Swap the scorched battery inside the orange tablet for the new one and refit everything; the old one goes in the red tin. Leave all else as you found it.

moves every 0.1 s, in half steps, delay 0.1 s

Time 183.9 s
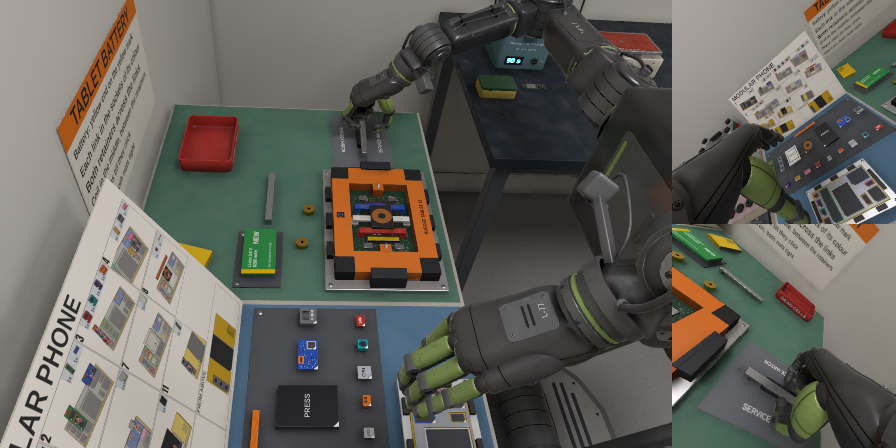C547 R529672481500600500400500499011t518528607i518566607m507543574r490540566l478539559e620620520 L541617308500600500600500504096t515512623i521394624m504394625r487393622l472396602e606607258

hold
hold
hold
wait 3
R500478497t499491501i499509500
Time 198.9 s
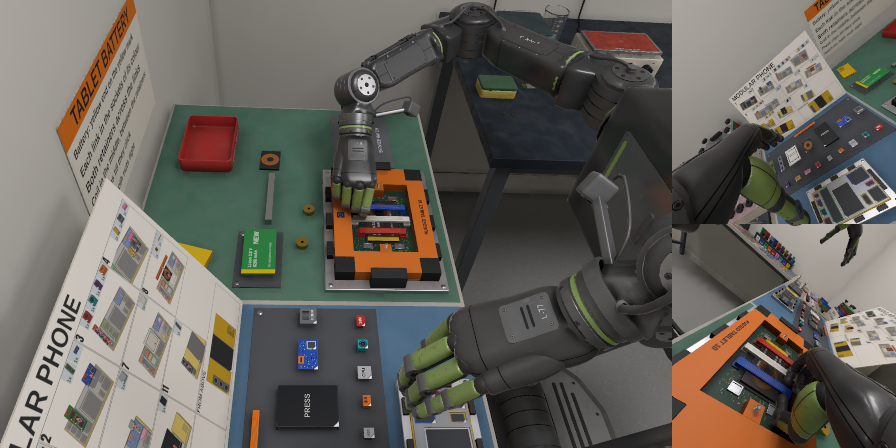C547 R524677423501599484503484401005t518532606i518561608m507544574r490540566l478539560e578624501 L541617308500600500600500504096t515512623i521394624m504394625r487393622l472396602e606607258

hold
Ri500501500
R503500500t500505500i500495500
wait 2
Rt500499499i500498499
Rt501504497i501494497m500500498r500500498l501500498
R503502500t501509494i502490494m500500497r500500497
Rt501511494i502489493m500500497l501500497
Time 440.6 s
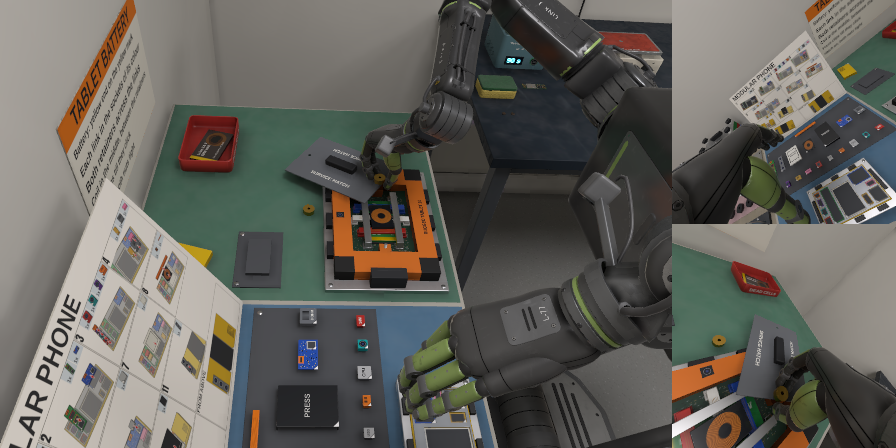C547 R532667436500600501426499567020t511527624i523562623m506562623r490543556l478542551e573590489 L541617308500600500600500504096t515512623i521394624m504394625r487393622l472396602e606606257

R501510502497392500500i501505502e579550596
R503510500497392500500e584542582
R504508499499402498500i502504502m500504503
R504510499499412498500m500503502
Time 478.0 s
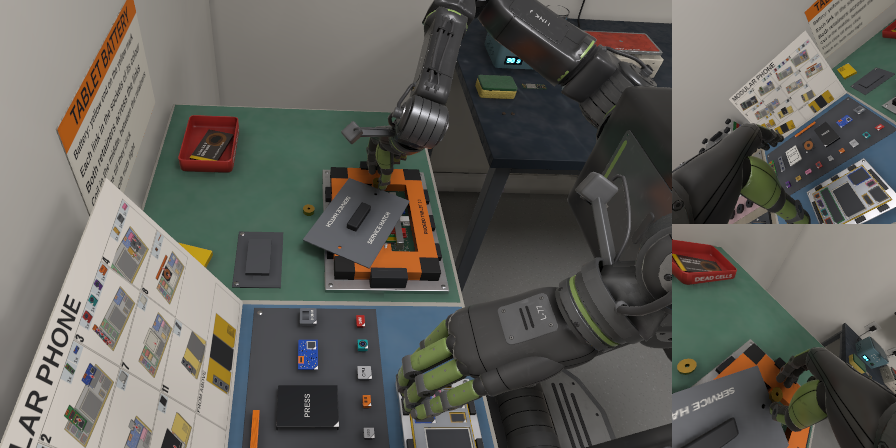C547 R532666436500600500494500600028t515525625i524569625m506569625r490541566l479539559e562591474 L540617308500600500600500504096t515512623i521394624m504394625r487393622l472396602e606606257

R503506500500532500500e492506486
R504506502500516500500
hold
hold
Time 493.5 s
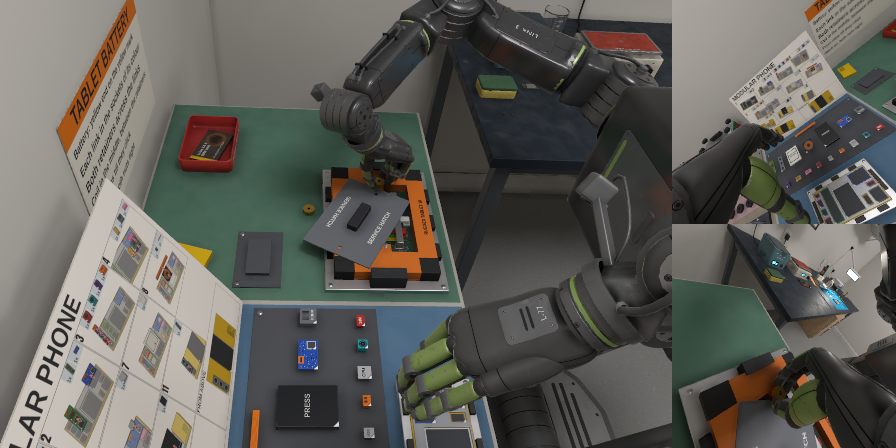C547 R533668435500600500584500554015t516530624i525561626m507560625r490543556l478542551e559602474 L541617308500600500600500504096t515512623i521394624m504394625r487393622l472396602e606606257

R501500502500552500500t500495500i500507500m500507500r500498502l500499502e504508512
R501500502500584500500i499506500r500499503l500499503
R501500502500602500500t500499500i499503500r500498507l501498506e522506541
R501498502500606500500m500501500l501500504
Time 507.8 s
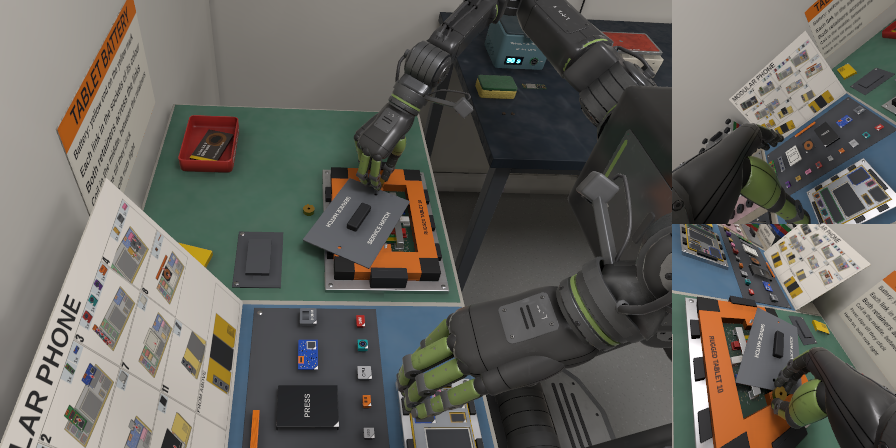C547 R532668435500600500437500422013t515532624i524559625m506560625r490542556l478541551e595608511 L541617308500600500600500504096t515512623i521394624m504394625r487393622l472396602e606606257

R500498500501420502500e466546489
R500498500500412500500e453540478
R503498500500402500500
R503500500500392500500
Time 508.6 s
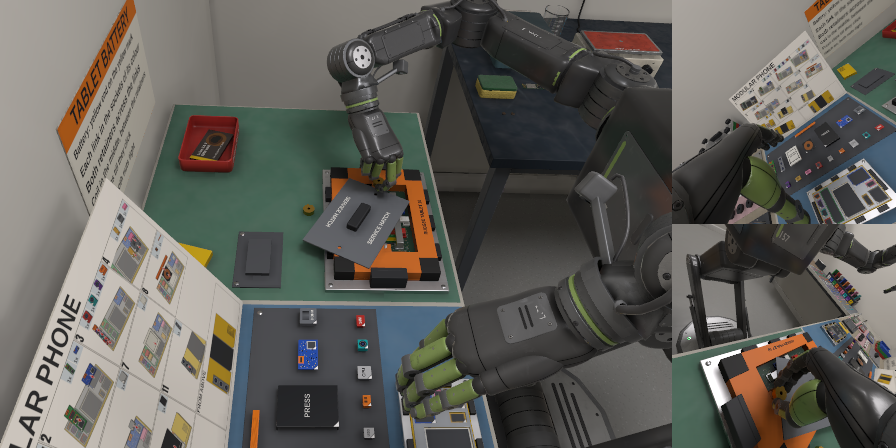C547 R532668435499600499572499430013t514532624i524559625m506560626r490542556l478542551e569617493 L540617308500600500600500504096t515512623i521394624m504394625r487393622l472396602e605607257

R504496499503384500500e446478428
R503496498503382500500e455446426
R504494499503382500500e466432430
R506492501503384500500e480436442
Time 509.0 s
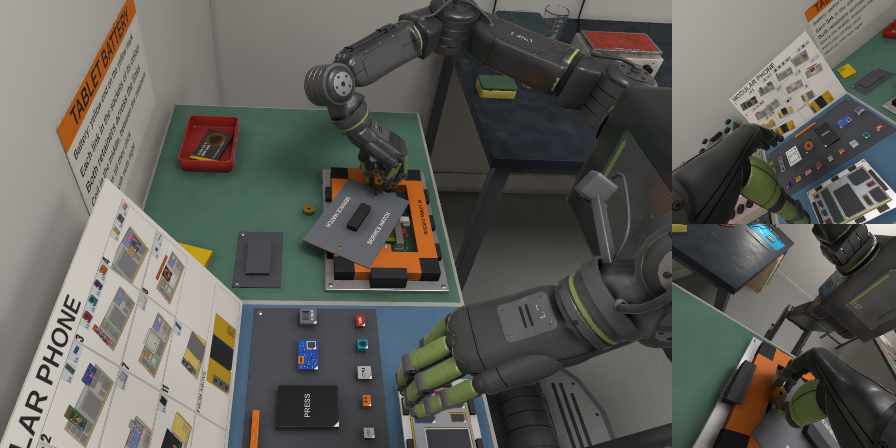C547 R532667435500600498599501510013t514532624i524559625m506560626r490542556l478542551e560607479 L540617308500600500600500504096t515512623i521394624m504394625r487393622l472396602e606606257

R504494502503418500500e489460463
R503494500503464500500
hold
hold
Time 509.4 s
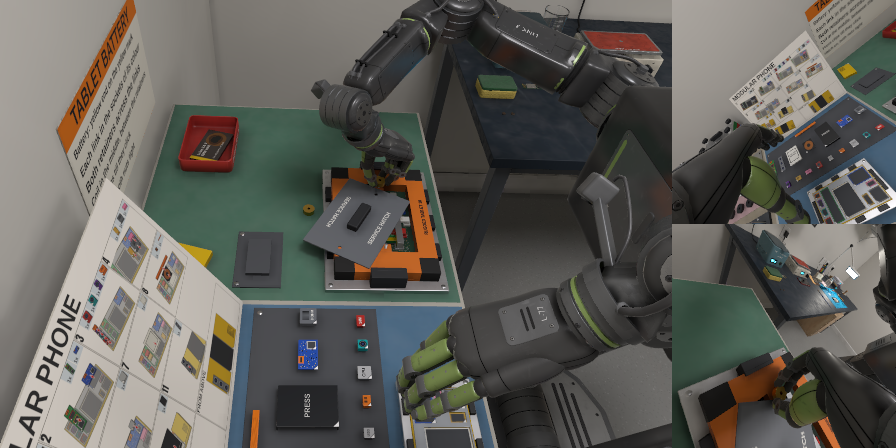C547 R533667435500600499584501555012t514532624i524559625m506560626r490542556l478542551e559602474 L541617308500600500600500504096t515512623i521394624m504394625r487393622l472396602e606606257

hold
R503496500
R503492500
R502490503
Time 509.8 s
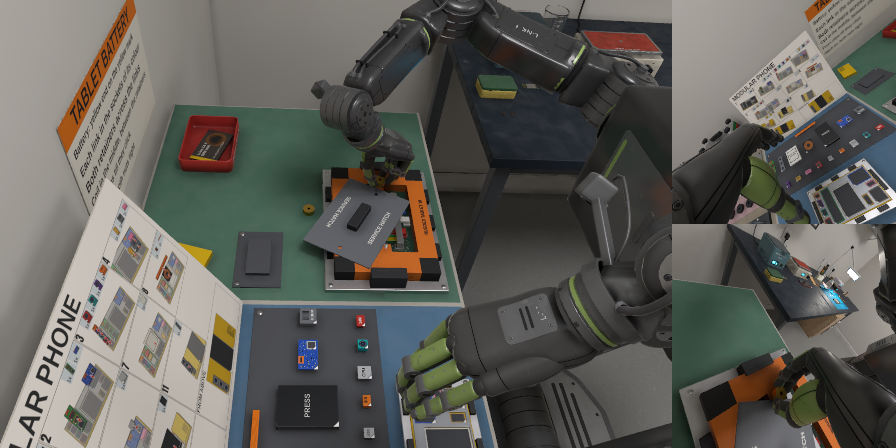C547 R533666435500600499584500555012t514532624i524559625m506560626r490542556l478542551e559602474 L540617308500600500600500504096t515512623i521394624m504394625r487393622l472396602e606606257

R502490503
hold
R501496502
hold
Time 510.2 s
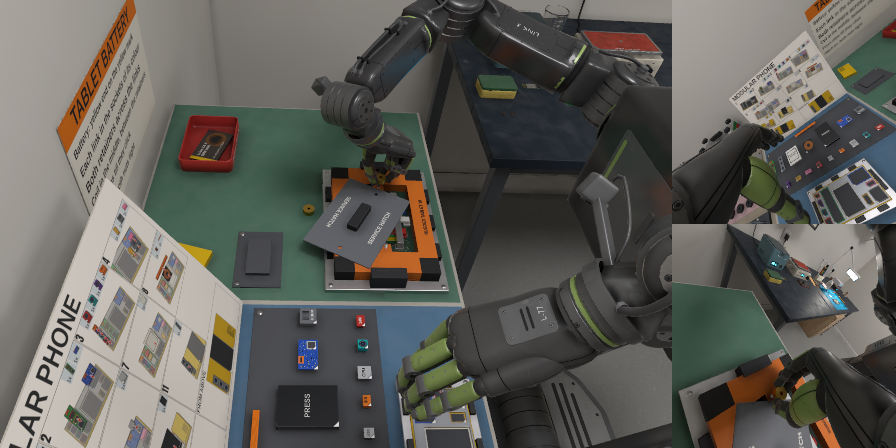C547 R533665435500600499584500555012t514532624i524559625m506560626r490542556l478542551e559601474 L540617308500600500600500504096t515512623i521394624m504394625r487393622l472396602e606606257

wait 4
R502500503
hold
hold
R500478503500502500500
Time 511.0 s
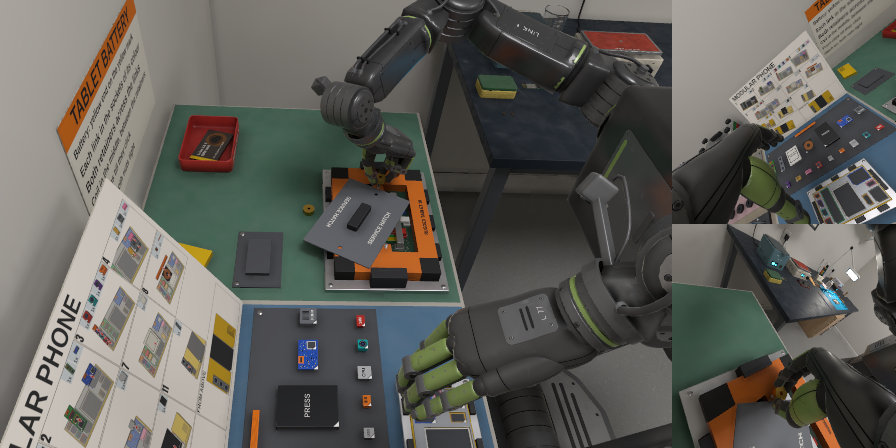C547 R533665435500600500584500555012t514532624i524559625m506560626r490542556l478542551e559602474 L540617308500600500600500504096t515512623i521394624m504394625r487393622l472396602e606606257

R491462505500510500500
R476468506500542500500e499490493
R462484507500574500500e494506492
R452494510500588500500t503519494m500490495r500501500e495514496
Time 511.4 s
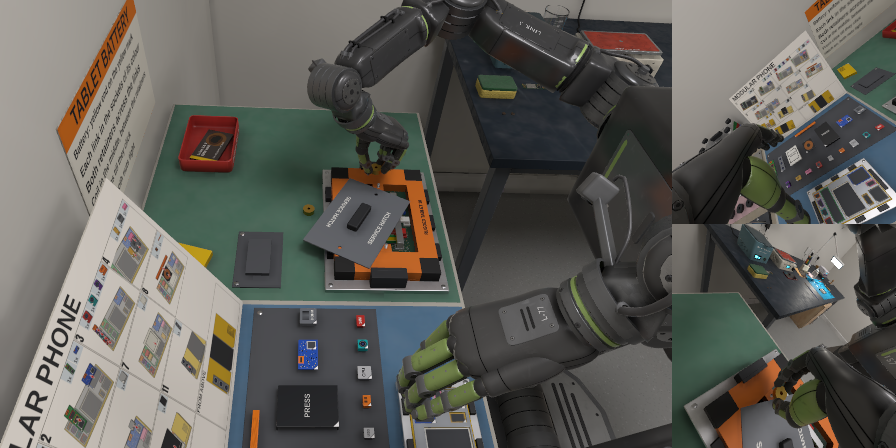C547 R528659436500600500596500527012t514532624i524559625m506560626r490542556l478542551e559600474 L541617308500600500600500504096t515512623i521394624m504394625r487393622l472396602e606606257

R449498512500592500500e496518501
R450500511500592500500e501518507
R450500511500592500500e503516510
R450498511500592500500e504514515
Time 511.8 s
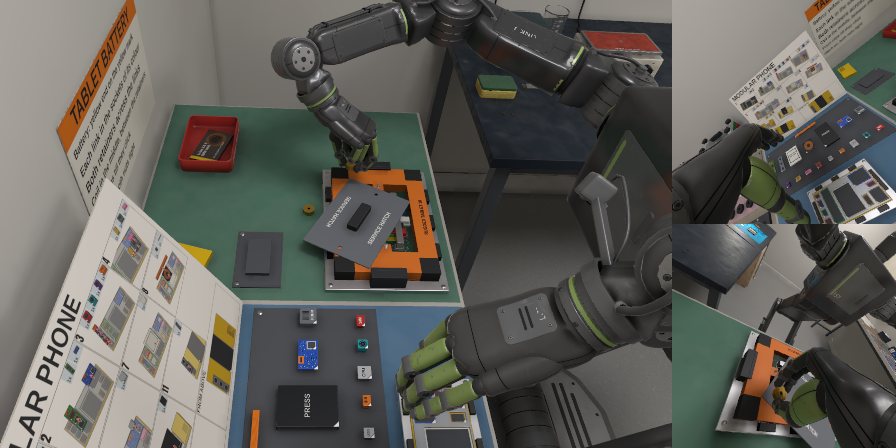C547 R516659438501600500591499458012t514532624i524559625m506560625r490543556l478542551e558604474 L540617308500600500600500504096t515512623i521394624m504394625r487393622l472396602e606606257

R450498511501592502500e511510524
R449498509501592502500e513512530
R450498511498592501500e518516539
R455506510500590503500e525520549
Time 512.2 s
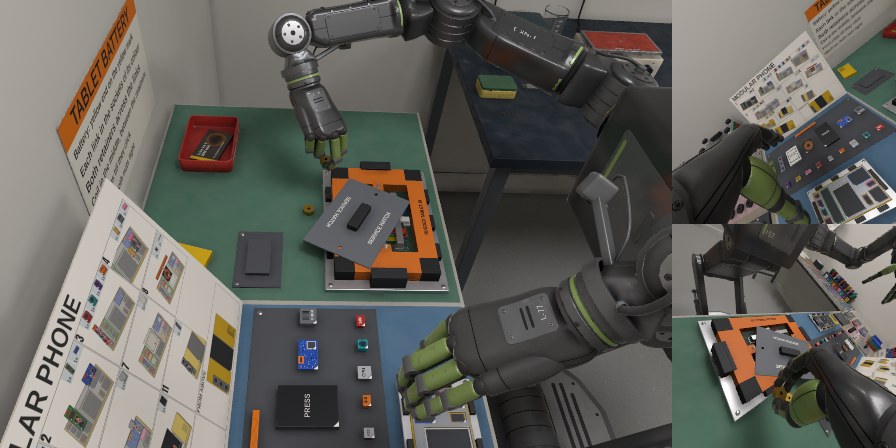C547 R504659440501600500541499409012t514532624i524559625m506560625r490543556l478542551e561607481 L540617308500600500600500504096t515512623i521394624m504394625r487393622l472396602e606606257

R463516508501582502500
R475542504500550503500
R487566503500516503500
R496564501
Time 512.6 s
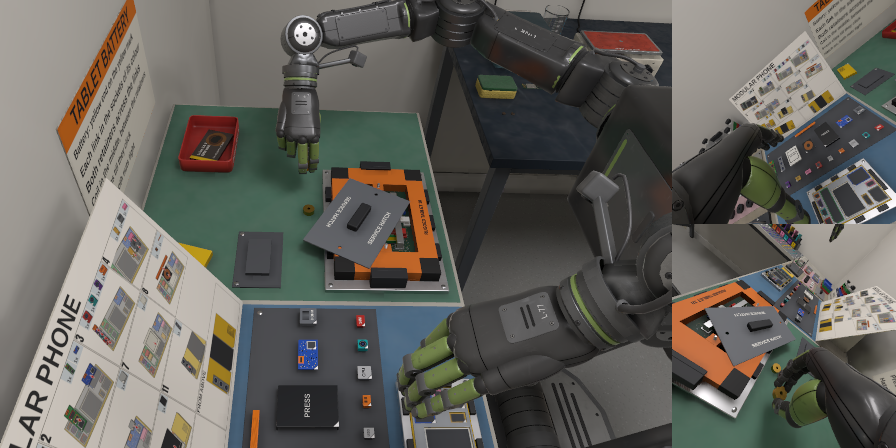C547 R498669441500600500503500400012t514532624i524559625m506560625r490543556l478542551e564613487 L541617308500600500600500504096t515512623i521394624m504394625r487393622l472396602e606606257

R500546500
R503524500
R504510499
R503502500
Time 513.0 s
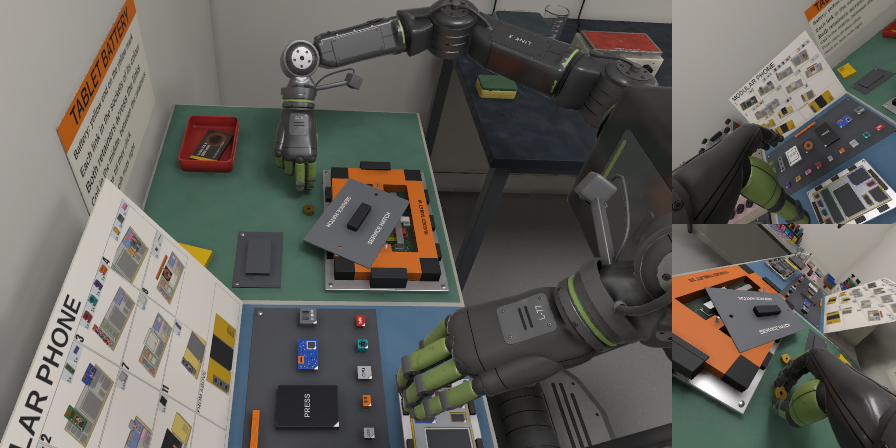C547 R498676441500600500503500400012t514532624i524559625m506560625r490543556l478542551e564616486 L540617308500600500600500504096t515512623i521394624m504394625r487393622l472396602e606606257

hold
R500500500
hold
R503498500t504519493
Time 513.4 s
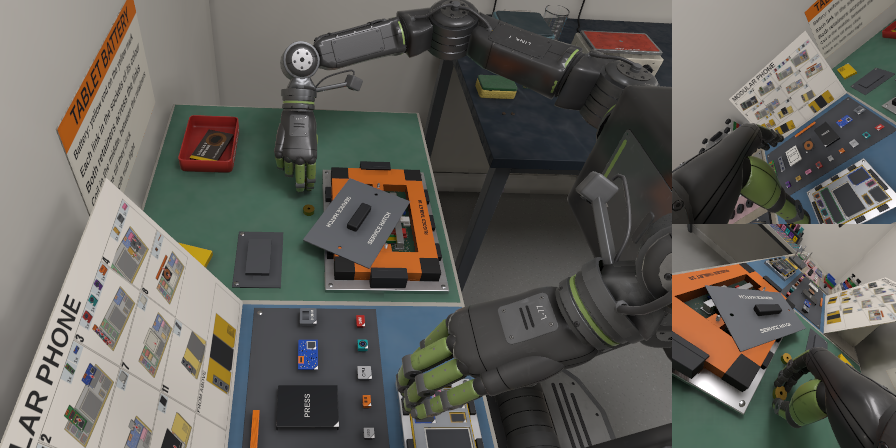C547 R497676441500600500503500400012t514532624i524559625m506560625r490543556l478542551e564617486 L540617308500600500600500504096t515512623i521394624m504394625r487393622l472396602e606606257

hold
Rt503514496i499493498m500493497
Rt500505499i499497499m500498499e496490495
R502496499t499499500i500501500m500501500
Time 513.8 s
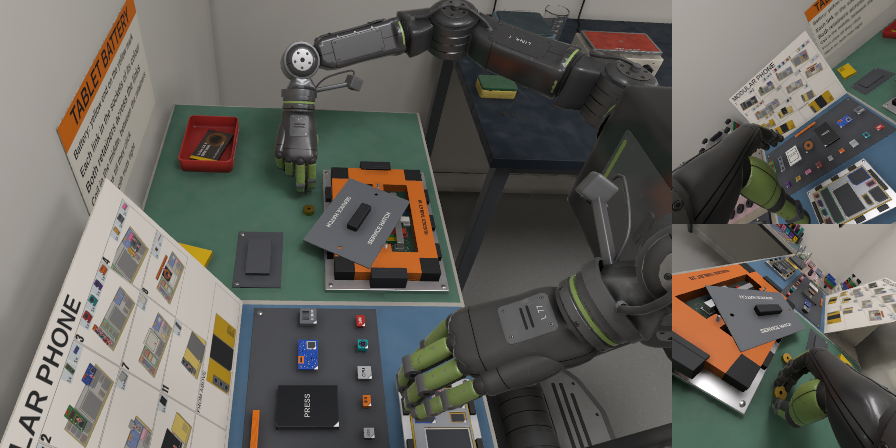C547 R498676441500600500503500400013t515532624i524560626m506560625r490543556l478542551e564616486 L540617308500600500600500504096t515512623i521394624m504394625r487393622l472396602e606606257

Rt499497500i500503500m500503500
Rt499495500i500505500m500505500
Rt500492500i500510500m500509500r500499502l500500503
R503496500t500495500i500508500m500507500r500498506l500499503
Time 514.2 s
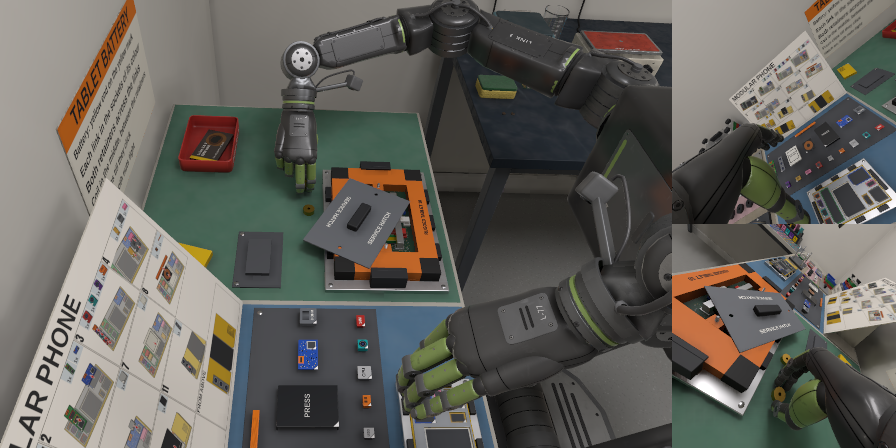C547 R497676441500600500503500400025t514526624i524565626m506566626r490543557l478541551e564615486 L540617308500600500600500504096t515512623i521394624m504394625r487393622l472396602e606606257

R503494500i500505500r500499504l501498506
R501490502t501500500l500499504
R501484502r500498503l500500503
R503480500r500498504l500500502
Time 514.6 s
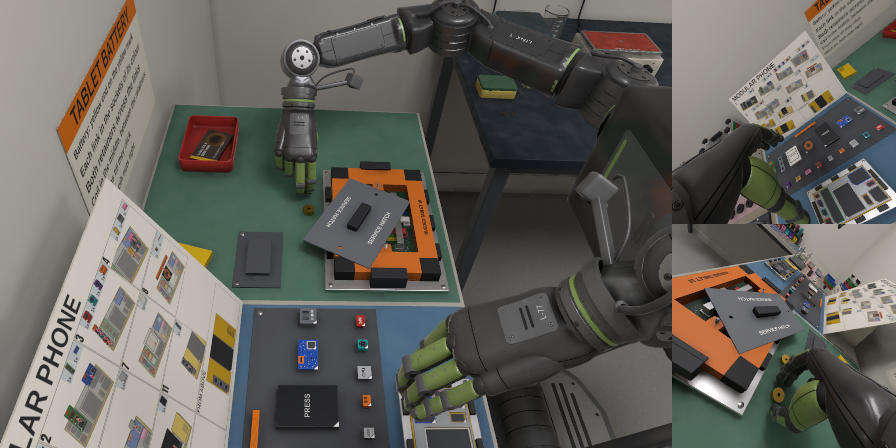C547 R497674441500600500503500400032t515524624i524570626m506570625r490541561l478540557e564614486 L540617308500600500600500504096t515512623i521394624m504394625r487393622l472396602e606606257

R503486500
hold
Rr500501501l500500501
Rr500501501
R503496500
R503478500l501499501
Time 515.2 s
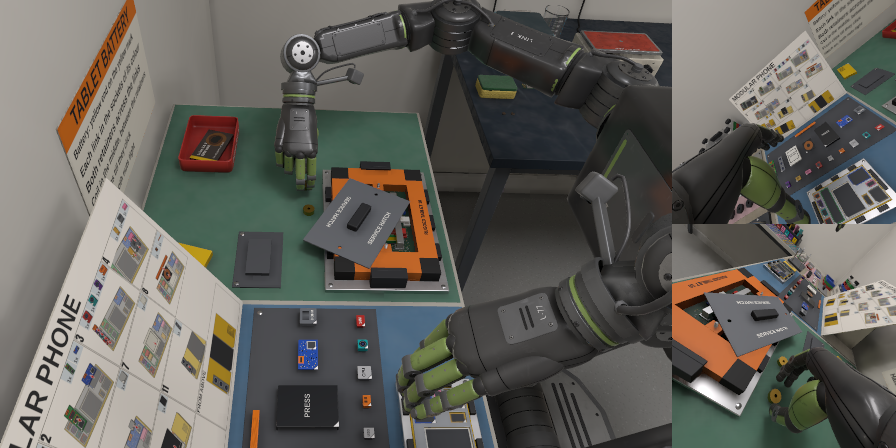C547 R498673441500600500503500400032t515524624i524570626m506570625r490540565l478540559e564614486 L540617308500600500600500504096t515512623i521394624m504394625r487393622l472396602e606606257

R503458500500502500500
R508444494500508500500
R515440486500520500500
R523456477500548500500e538462539
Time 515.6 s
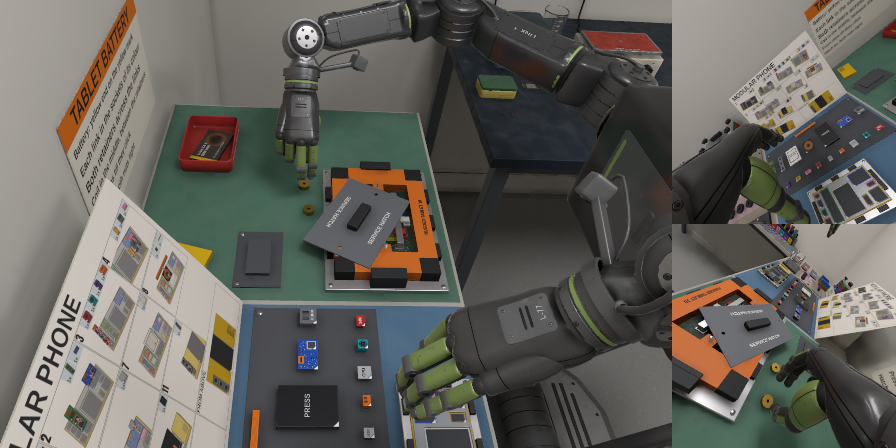C547 R499662440500600500496500400032t515524624i524570626m506570625r490540566l479539560e567609489 L540617308500600500600500504096t515512623i521394624m504394625r487393622l472396602e606606257

R528478471500572500500e552458548
R531492468500578500500e549454538
R531496466499572498500e538442516
R528498468497564500500e528432496
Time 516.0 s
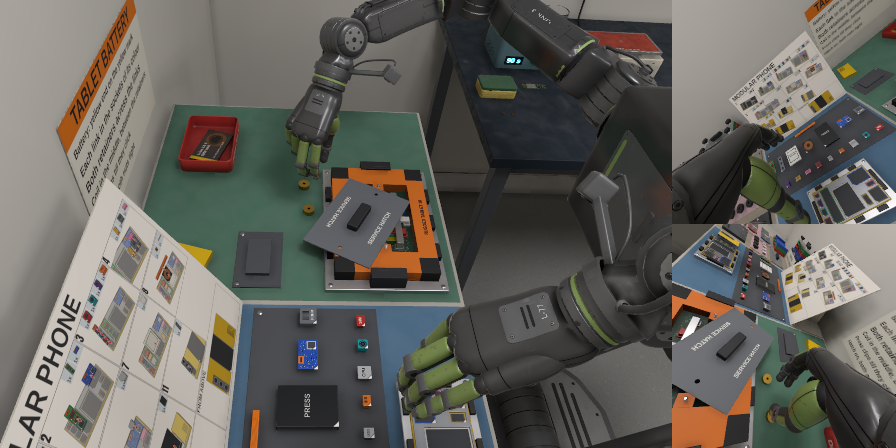C547 R505659433500600501444501417032t515524624i524570626m506570625r490540566l479539560e577598497 L541617308500600500600500504096t515512623i521394624m504394625r487393622l472396602e606606257

R525498470498556501500
R523496474499550498500
R523496477499550498500e504446469
R523498477499552498500e498464474
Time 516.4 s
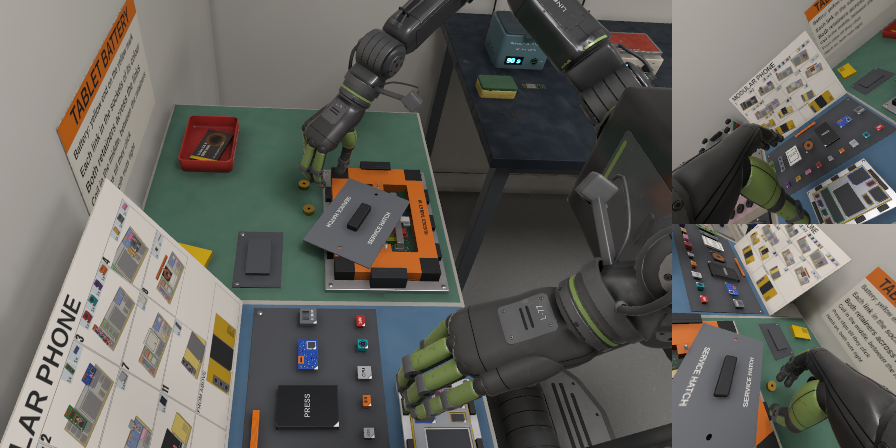C547 R510659427500600500416500445032t515524624i524570626m506570625r490540566l479539560e580583491 L540617308500600500600500504096t515512623i521394624m504394625r487393622l472396602e606606257

R524500476499552498500e490486480
R523498474500554500500e484500482
R525498473500562500500e471514479
R531496466500576500500e455520464
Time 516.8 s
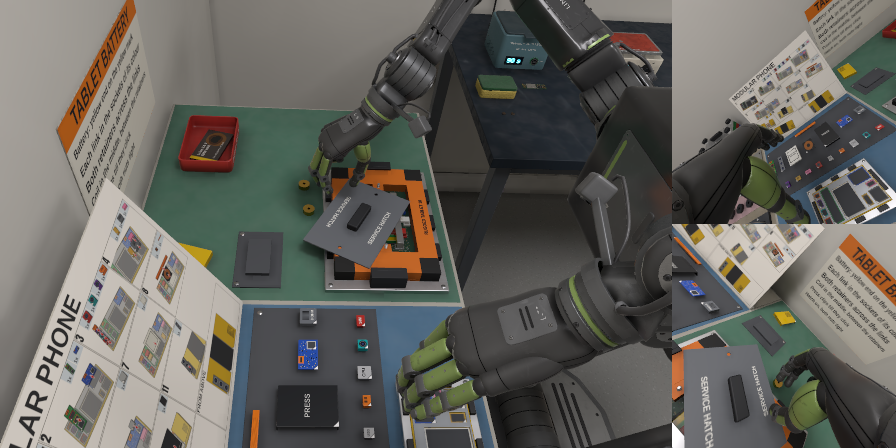C547 R515660421501600500401501484032t515524624i524570626m506570625r490540566l479539560e576583487 L540617308500600500600500504096t515512623i521394624m504394625r487393622l472396602e606606257

R533498461500586500500e445502429
R533504461500588500500
R527512469500568500500
R518524484500532500500
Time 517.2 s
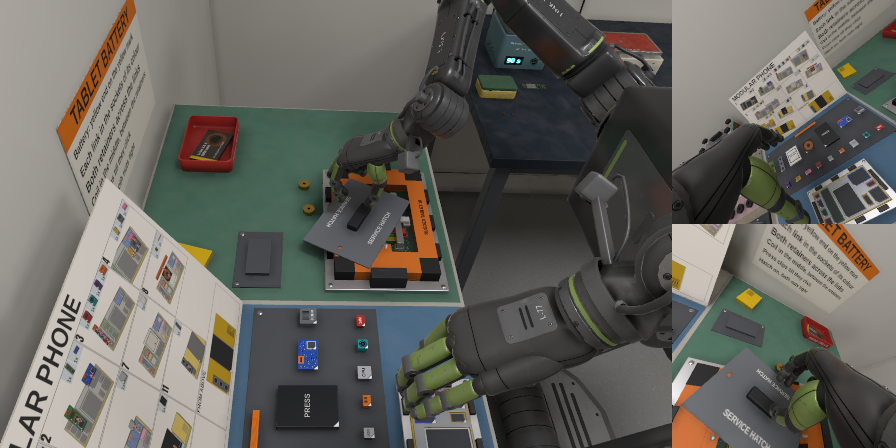C547 R521661413499600500409500542032t515524624i524570626m506570625r490540566l479539560e566582471 L540617307500600500600500504096t515512623i521394624m504394625r487393622l472396602e606606257

R509524498
R504512505
R502502503
hold
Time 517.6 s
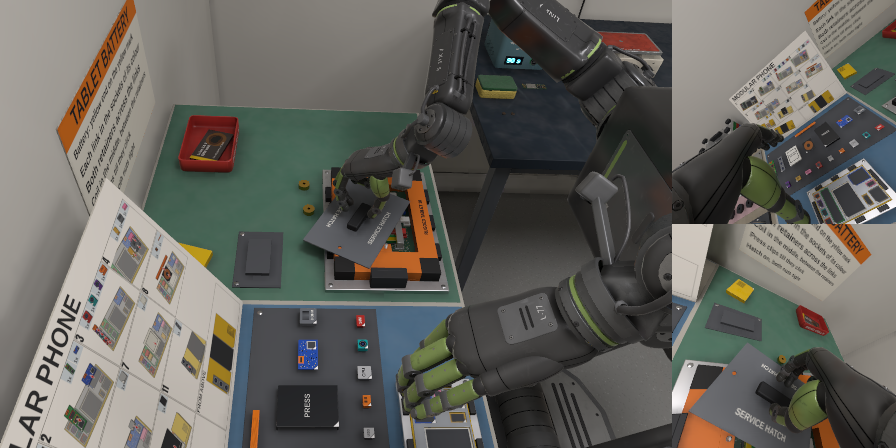C547 R522664413500600500411500545032t515524624i524570626m506570625r490540566l479539560e564584469 L540617308500600500600500504096t515512623i521394624m504394625r487393622l472396602e606606257

hold
hold
hold
hold
R501506502
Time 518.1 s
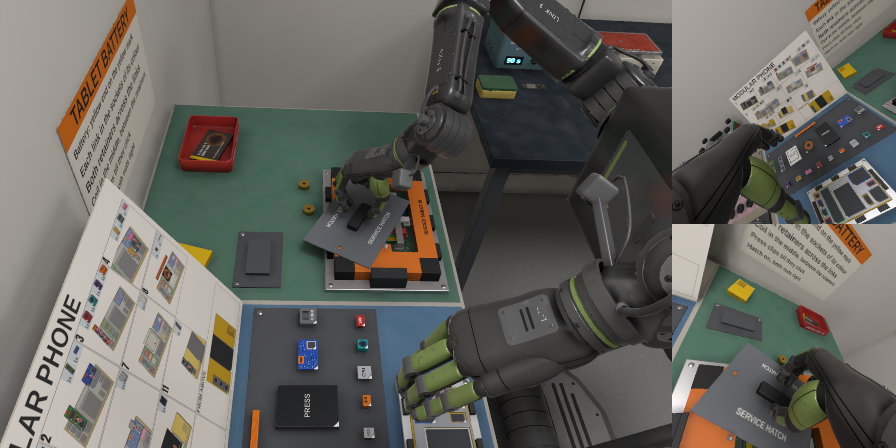C547 R522664413500600500411500545032t515524624i524570626m506570625r490540566l479539560e564584469 L540617308500600500600500504096t515512623i521394624m504394625r487393622l472396602e606606257

R503514500
R503516500
R501512502
R501508502
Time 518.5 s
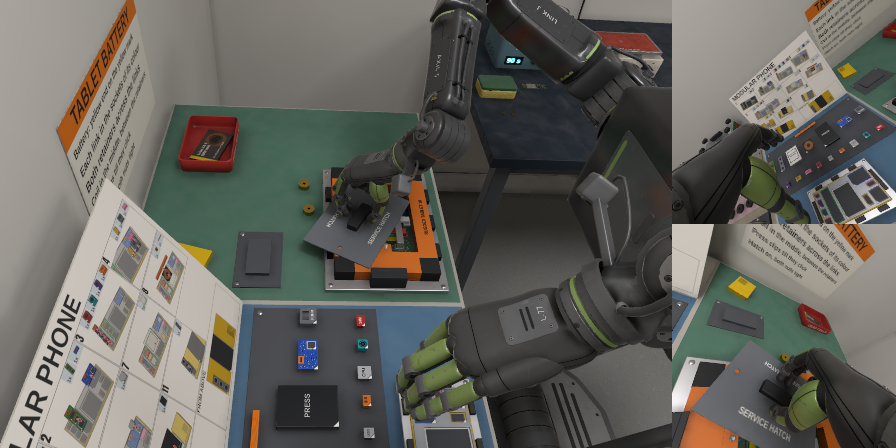C547 R522667412500600500411500545032t515524624i524570626m506570625r490540566l479539560e563585468 L540617308500600500600500504096t515512623i521394624m504394625r487393622l472396602e606606257

R502504503
hold
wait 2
Rt500505500i500494500m500495500
R501498502500502500500
